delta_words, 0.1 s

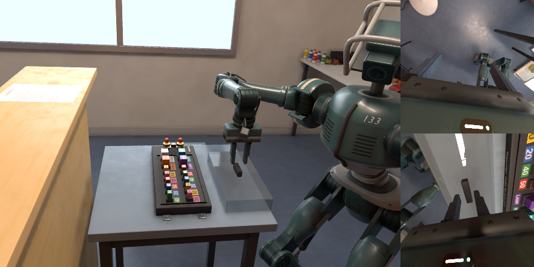R 160 527 981, 0 100 0, -99 0 -15, 31. L 486 359 492, 0 100 0, -54 0 84, 110. Base. Camera 620, 3 41 91, 100 -6 0

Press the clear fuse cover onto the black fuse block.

R right 0 tipaway 0 L right 0 B500500500
